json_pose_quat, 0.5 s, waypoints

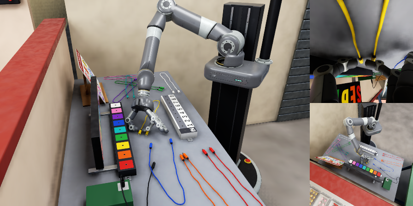R 541 -251 811, 58 26 -77, -21 96 16, 18, tips 0 -22 158, 30 125 157, 0 20 160, -30 125 157. Base. Camera 1370 367 1535, -74 -47 -48, -53 85 -1
{"arm": {"position": [0.541, -0.251, 0.811], "rotation": [0.320, -0.076, 0.938, 0.110], "gripper": 0.018, "thumb": [0.000, -0.022, 0.158], "index": [0.030, 0.125, 0.157], "middle": [0.000, 0.020, 0.160], "ring": [-0.030, 0.125, 0.157]}, "base": [0.000, 0.000, 0.000]}

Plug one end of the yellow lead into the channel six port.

{"arm": {"position": [0.540, -0.251, 0.809], "rotation": [0.319, -0.075, 0.938, 0.110], "gripper": 0.009, "thumb": [0.000, -0.016, 0.158], "middle": [0.000, 0.016, 0.160], "ring": [-0.030, 0.124, 0.157]}}
